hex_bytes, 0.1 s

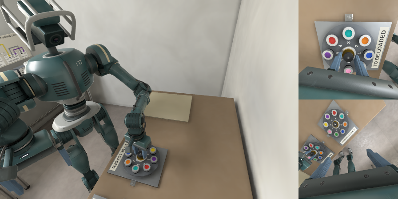R -317 377 229, 0 100 0, -78 0 -62, 110. L -96 614 454, 0 100 0, -85 0 52, 38. Base. Camera 1542, -5 56 82, 100 9 0

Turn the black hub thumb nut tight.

8008008008008008000008008008007FD80180DCA8800800800
